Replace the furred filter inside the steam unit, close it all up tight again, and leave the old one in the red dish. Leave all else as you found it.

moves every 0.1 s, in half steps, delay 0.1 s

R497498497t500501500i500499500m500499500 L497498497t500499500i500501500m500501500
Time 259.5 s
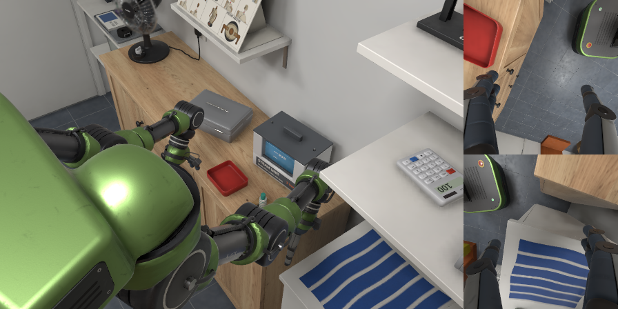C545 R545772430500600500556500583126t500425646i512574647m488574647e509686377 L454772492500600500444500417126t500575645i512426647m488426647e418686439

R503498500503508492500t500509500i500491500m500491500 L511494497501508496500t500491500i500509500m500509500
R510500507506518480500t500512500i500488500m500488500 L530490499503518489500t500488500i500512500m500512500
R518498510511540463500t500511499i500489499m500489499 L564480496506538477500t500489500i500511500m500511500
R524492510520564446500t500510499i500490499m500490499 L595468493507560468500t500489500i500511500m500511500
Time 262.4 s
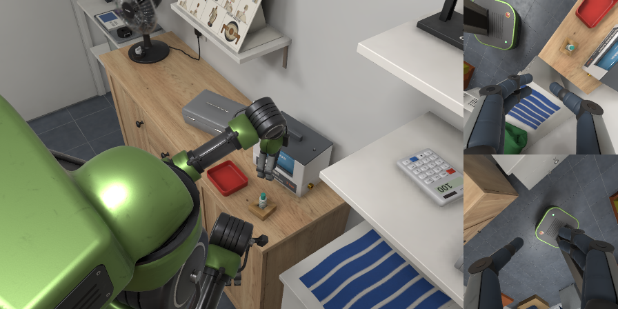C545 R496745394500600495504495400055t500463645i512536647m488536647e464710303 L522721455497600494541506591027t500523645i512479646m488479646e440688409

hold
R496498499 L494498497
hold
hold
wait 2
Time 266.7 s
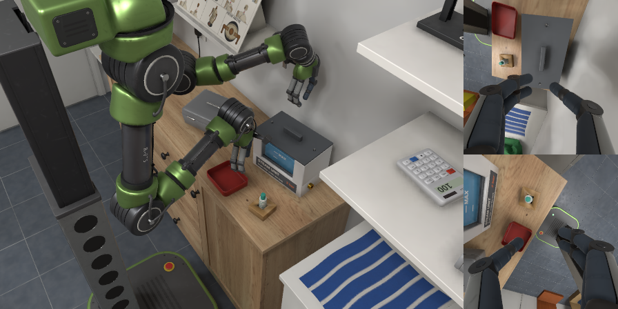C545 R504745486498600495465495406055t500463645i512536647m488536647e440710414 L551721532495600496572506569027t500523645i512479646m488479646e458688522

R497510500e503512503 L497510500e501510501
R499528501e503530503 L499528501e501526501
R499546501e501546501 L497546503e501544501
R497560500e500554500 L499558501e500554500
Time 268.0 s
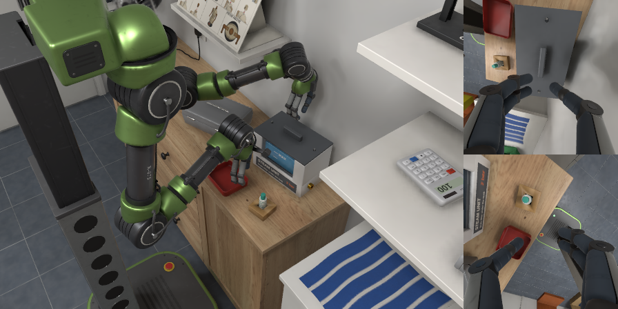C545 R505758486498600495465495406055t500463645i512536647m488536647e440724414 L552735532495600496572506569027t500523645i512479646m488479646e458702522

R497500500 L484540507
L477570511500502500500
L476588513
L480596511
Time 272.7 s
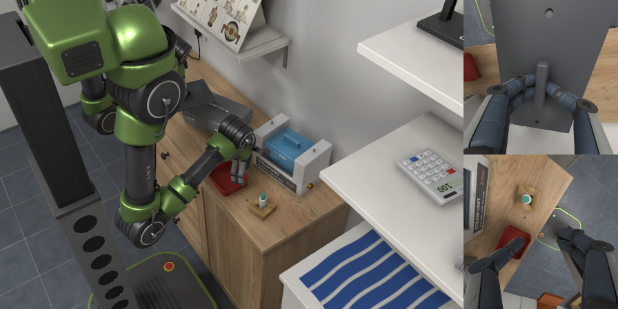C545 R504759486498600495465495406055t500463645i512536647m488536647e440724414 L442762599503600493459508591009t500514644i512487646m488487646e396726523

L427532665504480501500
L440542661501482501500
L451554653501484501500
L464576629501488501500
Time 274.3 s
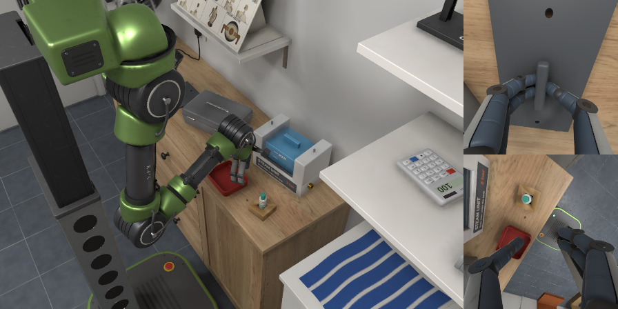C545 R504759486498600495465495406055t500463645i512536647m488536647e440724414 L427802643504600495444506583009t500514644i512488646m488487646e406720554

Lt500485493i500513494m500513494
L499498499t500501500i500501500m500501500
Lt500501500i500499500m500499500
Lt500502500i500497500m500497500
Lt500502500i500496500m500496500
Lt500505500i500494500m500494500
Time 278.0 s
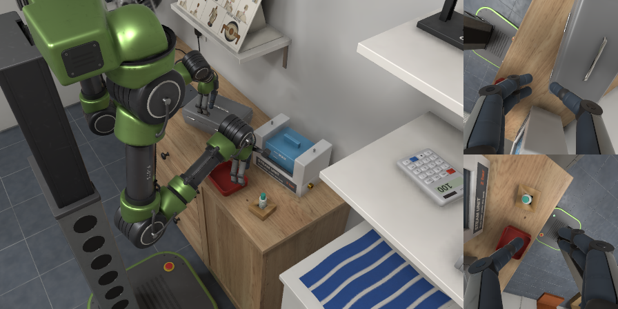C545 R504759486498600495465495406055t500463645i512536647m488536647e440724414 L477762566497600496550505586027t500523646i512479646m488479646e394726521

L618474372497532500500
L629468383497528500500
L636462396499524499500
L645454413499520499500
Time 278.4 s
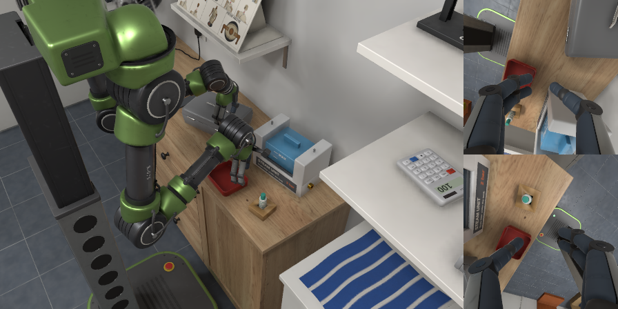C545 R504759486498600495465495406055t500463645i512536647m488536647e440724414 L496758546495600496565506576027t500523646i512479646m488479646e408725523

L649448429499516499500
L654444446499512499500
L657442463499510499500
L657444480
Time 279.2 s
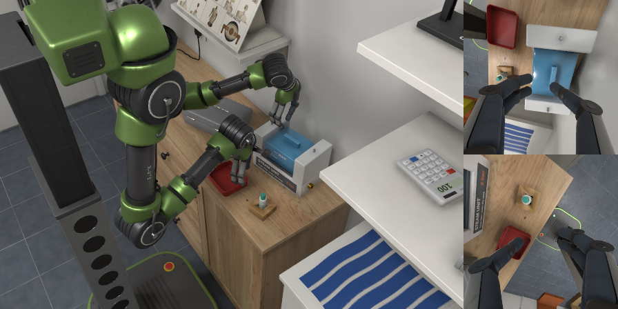C545 R505759486498600495465495406055t500463645i512536647m488536647e440724414 L541743533494600496573507568027t500523646i512479646m488479646e448709522

hold
hold
L499498501
hold
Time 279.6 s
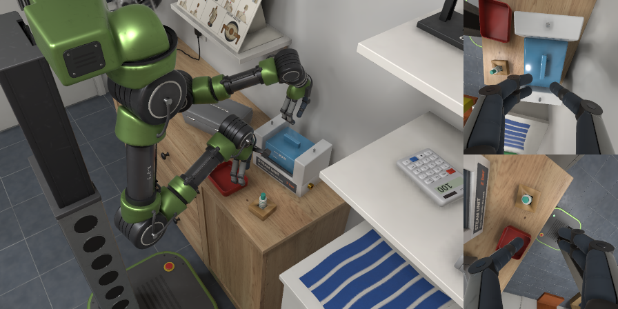C545 R504759486498600495465495406055t500463645i512536647m488536647e440724414 L548741534495600496573506568027t500523646i512479646m488479646e454705522

hold
L497522500
L496546501
L494578503
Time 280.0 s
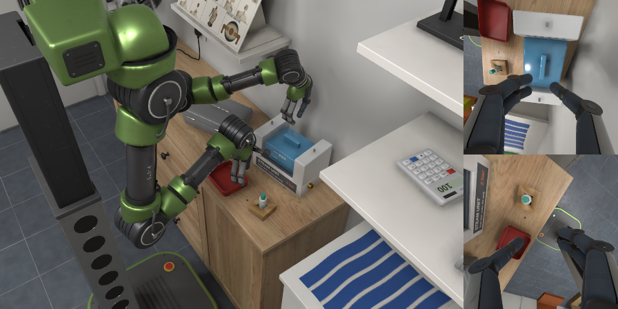C545 R505759486498600495465495406055t500463645i512536647m488536647e440724414 L548744534495600496573506568027t500523646i512479646m488479646e453706522

L494598503
L494608500
L494604500499500499500
L497582500
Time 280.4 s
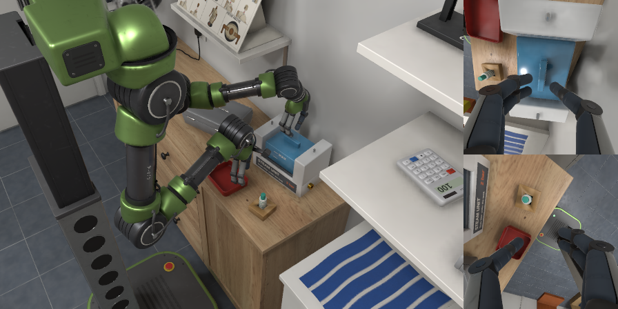C545 R504759486498600495465495406055t500463645i512536647m488536647e440724414 L548760534495600496573506568027t500523646i512479646m488479646e451707522

L497560500
L497534500
hold
hold
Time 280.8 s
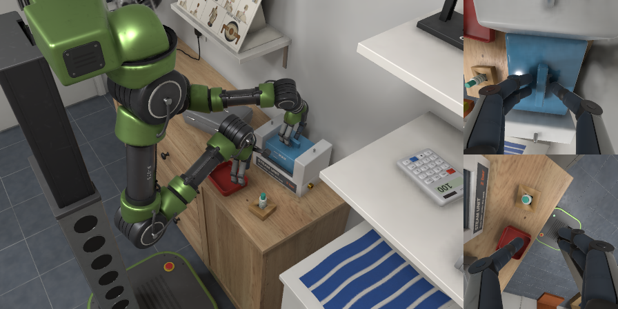C545 R504759486498600495465495406055t500463645i512536647m488536647e440724414 L548768534496600496573506568027t500523646i512479646m488479646e451707522

hold
L497500500t500495500i500503501m500503501
L497498500t500494500i500504501m500504501
Li500504500m500504500
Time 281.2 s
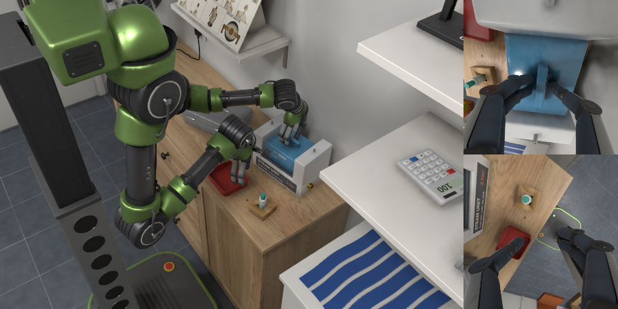C545 R504759486498600495465495406055t500463645i512536647m488536647e440724414 L548768534496600496573506568022t500519646i512481647m488481647e451708522

L497500500t500494500i500506500m500506500
Lt500494500i500506500m500506500
Lt500494500i500505500m500505500
Lt500500499
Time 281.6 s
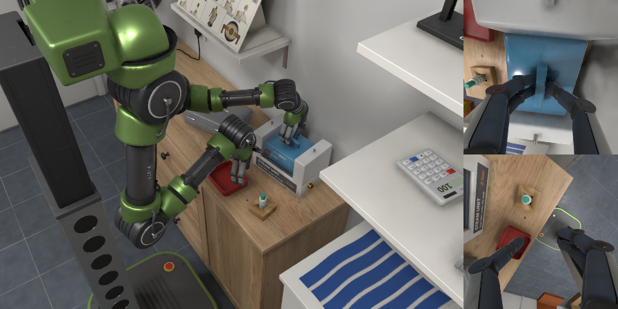C545 R504759486498600495465495406055t500463645i512536647m488536647e440724414 L548768534496600496573506568011t500514646i512486647m488486647e451708522

Lt500487494i500510496m500510496
Lt500475487i500519491m500519491
L497496500t500467479i500526486m500526486
L497478500t500469480
L497454500
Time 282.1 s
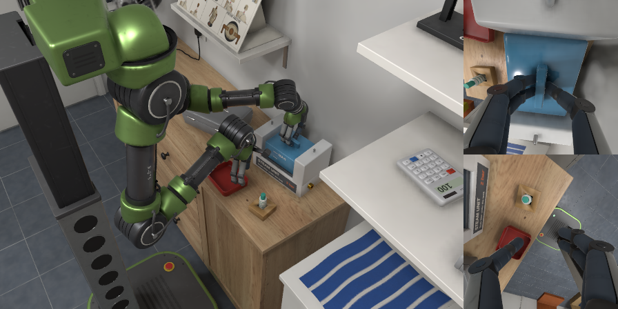C545 R505759486498600495465495406055t500463645i512536647m488536647e440724414 L548768534496600496573506568007t500512644i512487646m488487646e451708522

L499426499t500470482
L497408500
L497398500
L499396501
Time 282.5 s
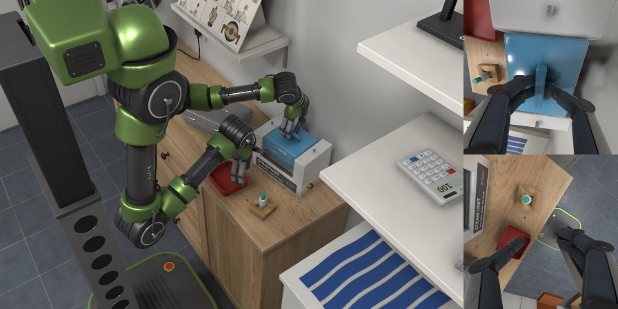C545 R504759486498600495465495406055t500463645i512536647m488536647e440724414 L548757534496600496573506568007t500511644i512487646m488487646e451707522

L499402501
L496412499
L480426489500494500500
L459440479499490501500
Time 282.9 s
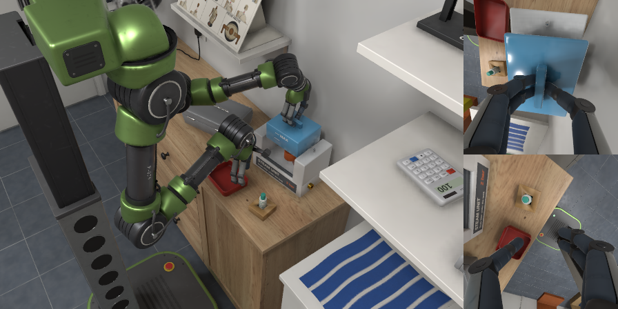C545 R505759486498600495465495406055t500463645i512536647m488536647e440724414 L548742534496600496573506568007t500511644i512487646m488487646e453706522

L420448473499486501500
L384454474501484501500
L352464484501486501500
L335478495500488500500
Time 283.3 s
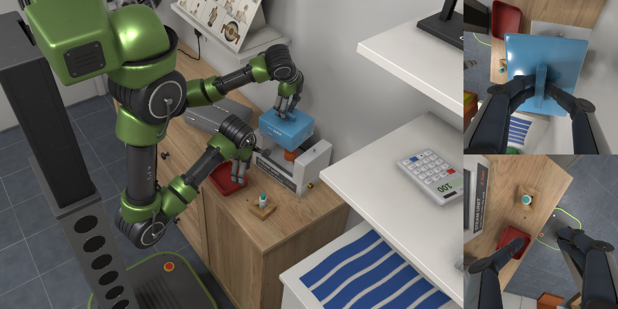C545 R505759486498600495465495406055t500463645i512536647m488536647e440724414 L538735531496600495569506572007t500511644i512487646m488487646e448710521

L326496512499490501500
L326512526499492501500
L332530540500492503500
L339544550500494503500
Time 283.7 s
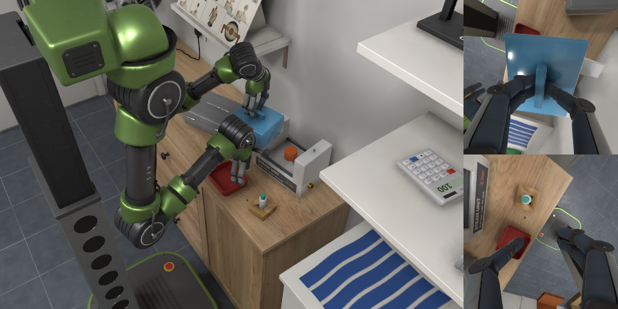C545 R504759486498600495465495406055t500463645i512536647m488536647e440724414 L509733532497600495564506577007t500511644i512487646m488487646e422722521

L347562559500494503500
L358576564501494501500
L375592573
L394606577501496501500
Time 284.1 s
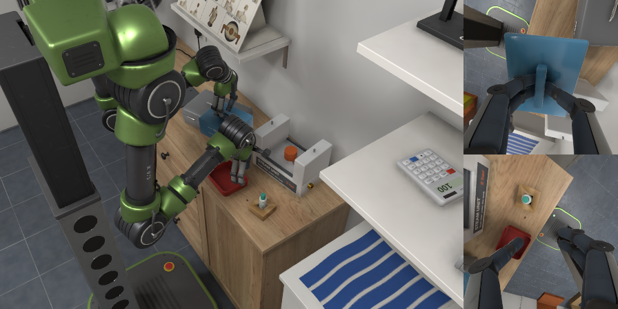C545 R504759486498600495465495406055t500463645i512536647m488536647e440724414 L485744541497600495561506579007t500511644i512487646m488487646e397726521

L418622579500496500500
L440634576500496500500
L467638566
L487634555t500471483i500527486m500527486
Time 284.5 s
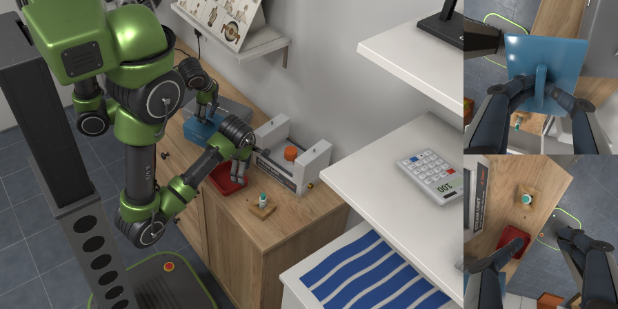C545 R504759486498600495465495406055t500463645i512536647m488536647e440724414 L473761552496600494560507580007t500511644i512487646m488487646e384726518

L497612537
L503584520
L501558507
L501542501
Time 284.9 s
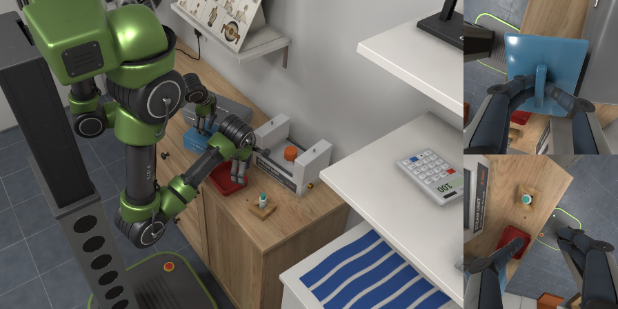C545 R504759486498600495465495406055t500463645i512536647m488536647e440724414 L471780560496600494559507580007t500512644i512487646m488487646e383726516

L499526499
hold
hold
hold
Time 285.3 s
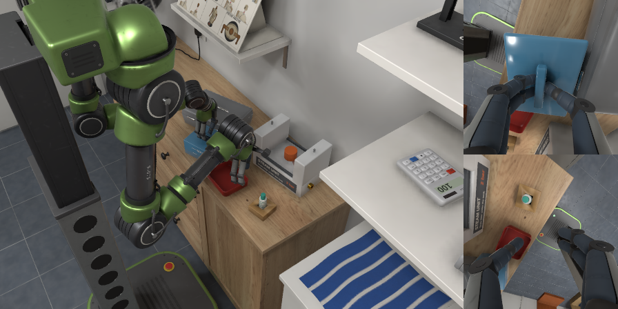C545 R504759486498600495465495406055t500463645i512536647m488536647e440724414 L471786560497600495559506580007t500512644i512487646m488487646e383726517

Lt500477488i500521490m500521490
L499498499t500492496i500507497m500507497
Lt500501500i500499500m500499500
Lt500502500i500498500m500498500
Lt500502500i500497500m500497500
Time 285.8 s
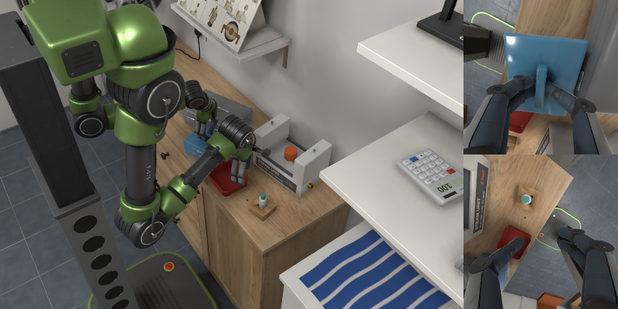C545 R504759486498600495465495406055t500463645i512536647m488536647e440724414 L471786560497600495559506580011t500514645i512486647m488486647e383726517

Lt500503500i500496500m500496500
Lt500507500i500494500m500493500
Lm500495500
Lt500505501
Lt500504501
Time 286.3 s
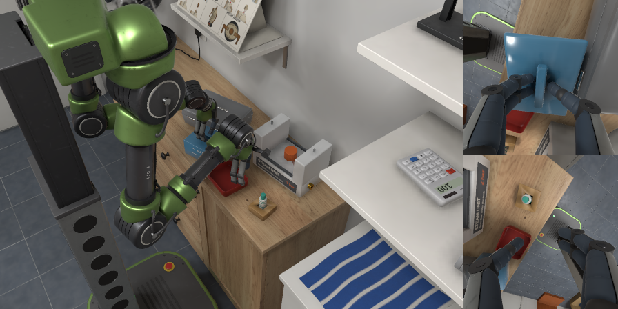C545 R504759486498600495465495406055t500463645i512536647m488536647e440724414 L471786560497600495559506580024t500521645i512480647m488479647e383726517

R507498507 L499490499i500499500
R521500524 L499474499
R545500551500502500500 L500458500
R572500581499506501500 L500448500500498500500t500499500
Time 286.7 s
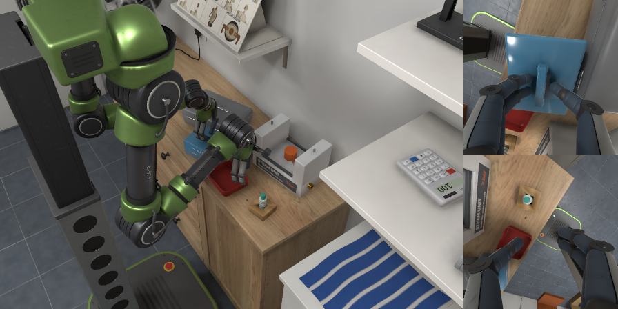C545 R506759488498600495465495406055t500463645i512536647m488536647e443725417 L471784560497600495559506580028t500524646i512479647m488479647e383726516

R593500605499510501500 L501444493500496500500
R608498621497514500500 L507440479500492500500
R614498626497516500500 L512436460499486501500
R615498628497516500500 L517428441499476501500
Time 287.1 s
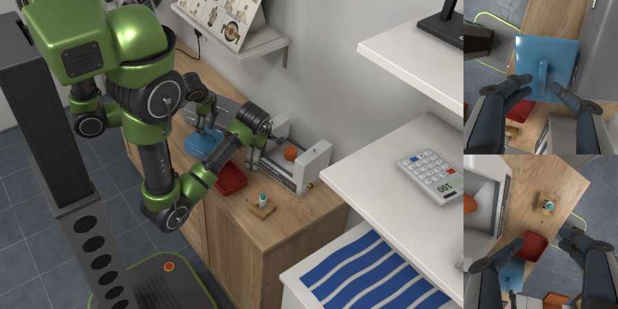C545 R521759505497600494460493409055t500463645i512536647m488536647e461726435 L472775558497600495557506582027t500523646i512478647m488479647e383726517

R614498626497516500500 L519430434499474501500
R610498622500514500500 L516442439
R597496607500510500500 L510460456499490501500
R576496585 L504478476
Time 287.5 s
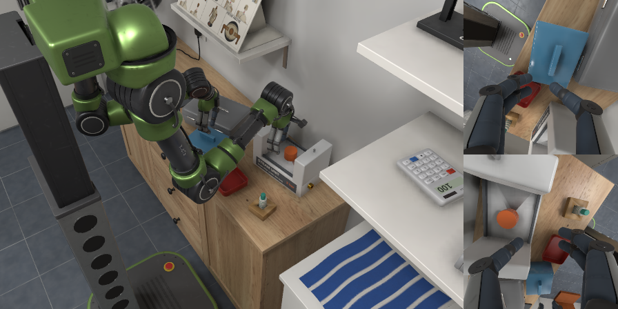C545 R537759523496600492453491412055t500463645i512536647m488536647e474722450 L475765550497600494547506588027t500523646i512478647m488479647e385726519

R549498555
R525498528
hold
hold
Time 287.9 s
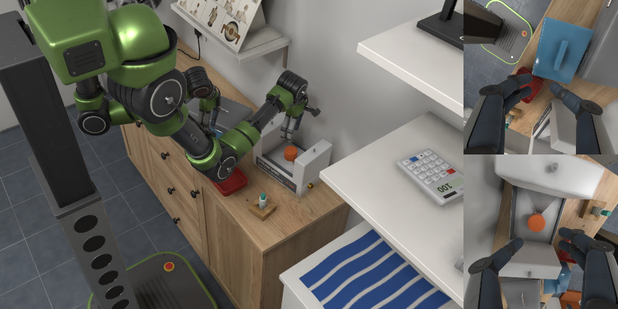C545 R548759534495600492451490413055t500463645i512536647m488536647e484716460 L476763547497600494546507589027t500523646i512478647m488479647e387726520

R499498499
hold
hold
hold
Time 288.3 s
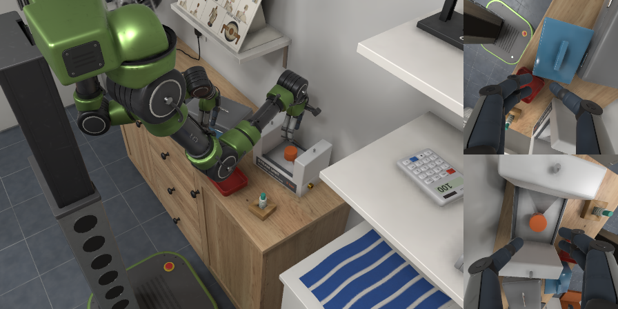C545 R548759534495600493451491413055t500463645i512536647m488536647e484716461 L476763547497600493546507589027t500523646i512478647m488479647e387726520

hold
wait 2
R500518497
R501542496499502499500
R501572496 L500500500
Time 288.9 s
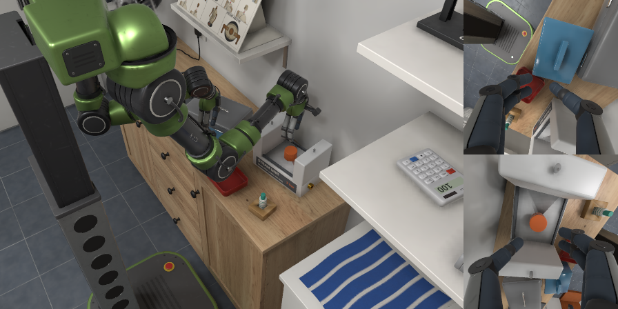C545 R548760534495600493451491413055t500463645i512536647m488536647e484716460 L475763547497600493546507589027t500523646i512478647m488479647e387726520

R500590497
R499598499
R497594497
R497574497
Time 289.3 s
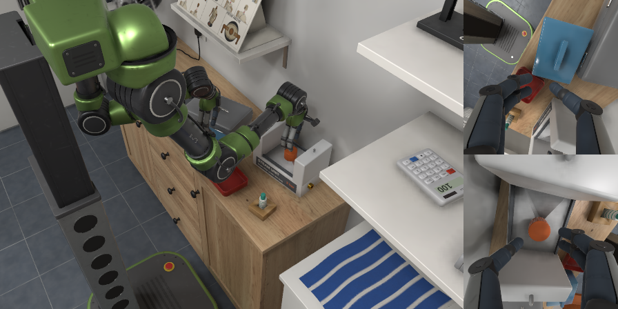C545 R548774534495600492451491414055t500463645i512536647m488536647e484717460 L476763547497600493546507589027t500523646i512478647m488479647e387726520

R497554497
R499530499
hold
hold
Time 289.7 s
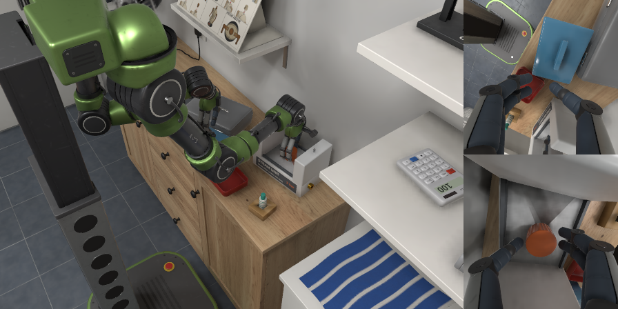C545 R548783534496600492451491414055t500463645i512536647m488536647e484716460 L476763547497600493546507589027t500523646i512478647m488479647e387726520

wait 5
R501498499
hold
hold
R499498499
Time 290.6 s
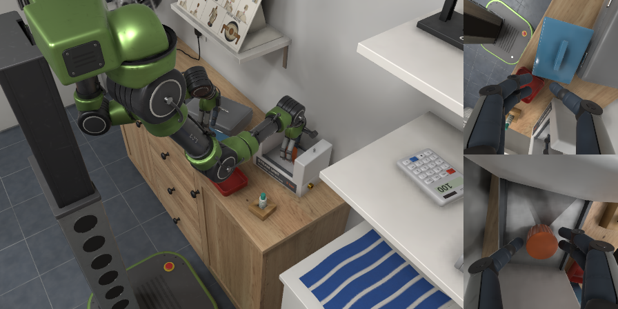C545 R549783534496600492451491414055t500463645i512536647m488536647e484716460 L476763547497600493546507589027t500523646i512478647m488479647e387726520

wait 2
Rt500505500i500495500m500495500
R499500499
Rt500505500i500495500m500495500
R499498499t500505500i500495500m500495500
Rt500505500i500495500m500495500
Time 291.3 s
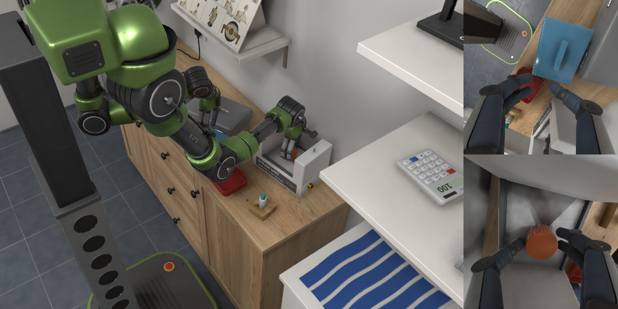C545 R549784534496600492451491414045t500468645i512531647m488531647e484716460 L476763547497600493546507589027t500523646i512478647m488479647e387726520

Rt500505500i500495500m500495500
Rt500499500i500495500m500499500
Rt500506499i500495499m500495499
Rt500520493i500486495m500485495
R499498499500496500500t500532487i500477492m500476492
R497498500500480500500
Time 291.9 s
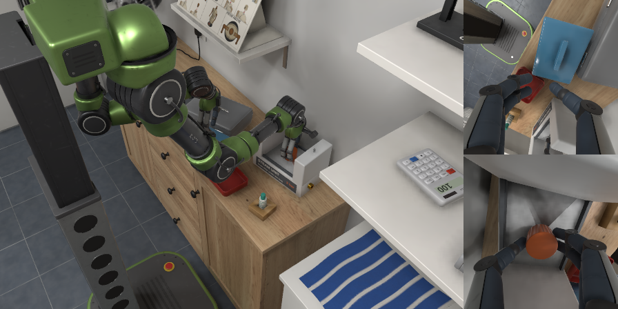C545 R549784534496600492451491414037t500472645i512526646m488527646e484716460 L476763547497600493546507589027t500523646i512478647m488479647e387726520

R497496500500456500500t500532485i500476491m500474491
R496496499500422500500t500533485i500474491
R496496499500392500500
R494496497501370501500
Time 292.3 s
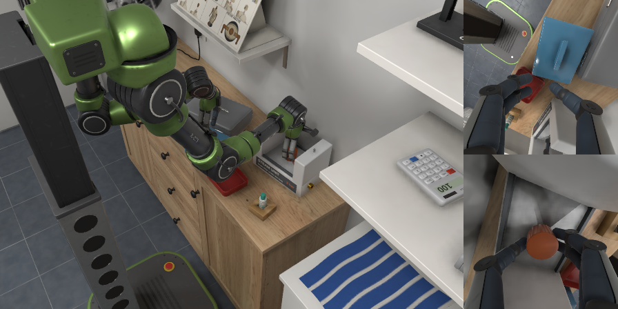C545 R549784534497600491468490406036t500473644i512526646m488527646e485716460 L476763547497600493546507589027t500523646i512478647m488479647e387726520

R494496497501360501500
R494496494501356501500 L497498497
R494496494501356501500
R496496493500356503500
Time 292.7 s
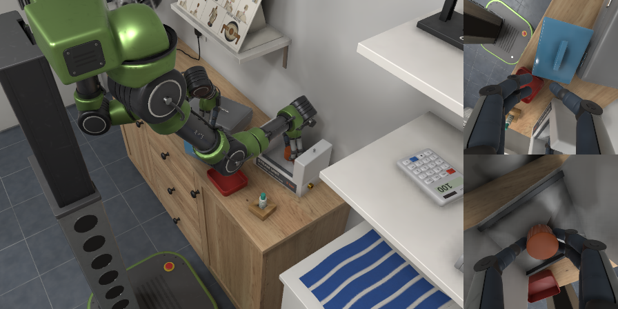C545 R548784534504600491539490408036t500473644i512526646m488527646e491712464 L476763547497600493546507589027t500523646i512478647m488479647e387726520

R496496493500356503500
R497496492499356501500
R499496493499356501500
R500496492499358501500
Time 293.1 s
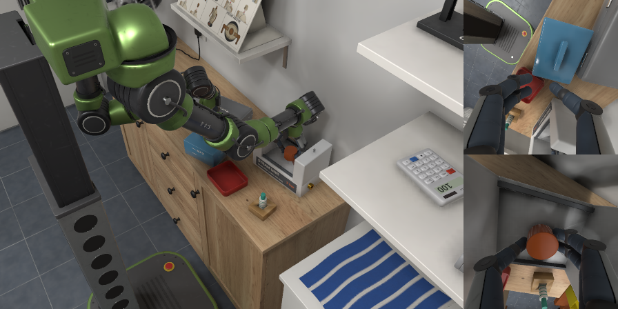C545 R548783534510600498596490473036t500473644i512526646m488527646e500702473 L475763547497600493546507589027t500523646i512478647m488479647e387726520

R500496492499358501500
R500496492497358500500
R503494492497356500500
R503494492497356500500
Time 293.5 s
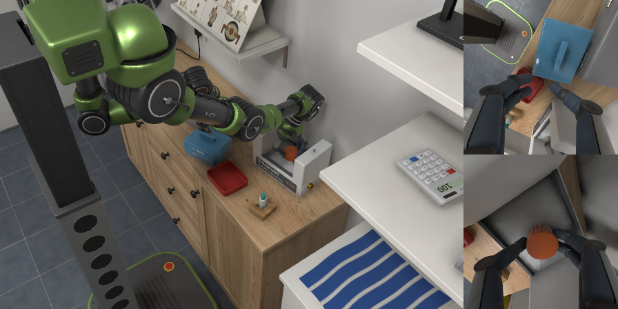C545 R548783534508600505587490548036t500473644i512526646m488527646e503694481 L475763547497600493546507589027t500523646i512478647m488479647e387726520

R504496493497356500500
R504496493497356497500
R504496496497358497500
R504496496497358497500
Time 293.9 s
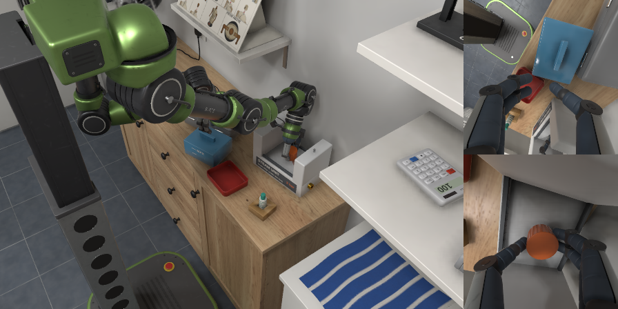C545 R548783533502600510526490596036t500473644i512526646m488527646e498697482 L475763547497600493546507589027t500523646i512478647m488479647e387726520

R506496497497358497500
R506496497499356499500
R504496499499356499500
R503496500500356497500
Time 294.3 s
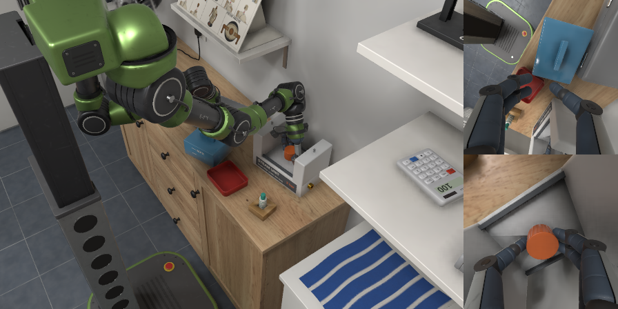C545 R548783533496600508459491591036t500473644i512526646m488527646e493703478 L476763547497600493546507589027t500523646i512478647m488479647e387726520

R503496500500358497500
R501494501500358497500
R501494501500358497500
R500492503500360497500
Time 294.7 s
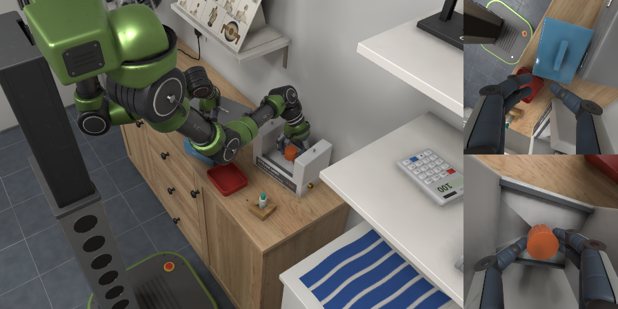C545 R549783533491600503407490535036t500473644i512526646m488527646e486711470 L476763547497600493546507589027t500523646i512478647m488479647e387726520

R499492501501364499500
R499492501501386499500
R499492501501412499500
R499492499501446499500
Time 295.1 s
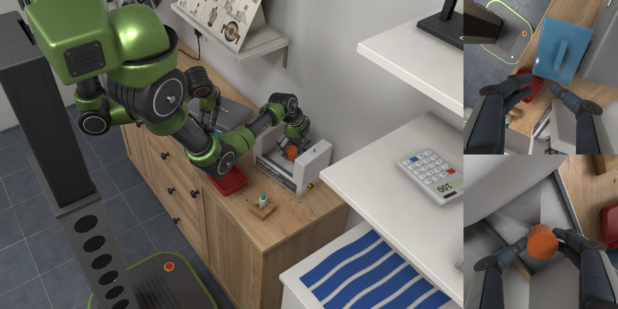C545 R549783534492600495411490456036t500473644i512526646m488527646e482716462 L476763547496600493546507589027t500523646i512478647m488479647e387726520

R499492499t500532486i500474490m500473490
R499492499501490499500
hold
hold
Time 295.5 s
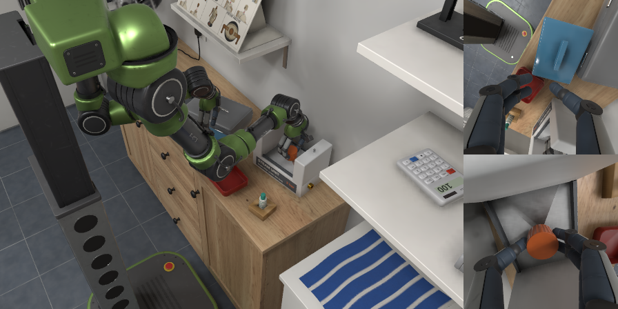C545 R549783534493600494420491441036t500473644i512526646m488527646e482717461 L476763547497600493546507589027t500523646i512478647m488479647e387726520

hold
R499494499t500517495i500486496m500486496
Rt500501500i500499500m500499500
Rt500499500i500501500m500501500
R499496499500502500500t500498500i500502500m500502500
R499498499500518500500t500497500i500503500m500503500
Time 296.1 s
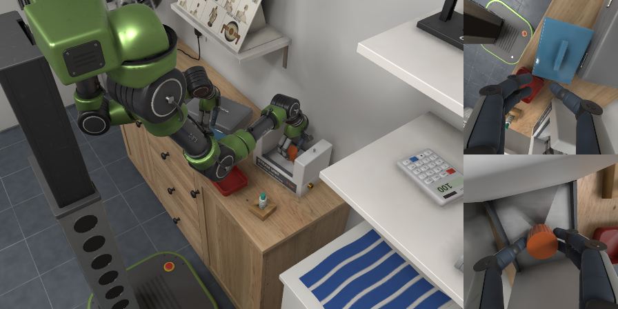C545 R549782534493600495420492441041t500471645i512528647m488529647e482717461 L475763547497600493546507589027t500523646i512478647m488479647e387726520

R500498497500540500500t500495500i500506500m500505500
R499500496500574500500
R499502496500602500500
R497502494500626500500i500501500m500501500
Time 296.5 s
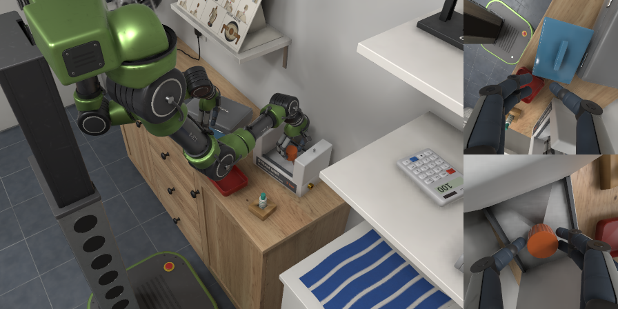C545 R549782534492600497408491462050t500466645i512533647m488533647e483716463 L476763547497600493546507589027t500523646i512478647m488479647e387726520

R499500496500638500500
R500498497499644499500
R500498497499644499500
R500498497499644499500t500499501
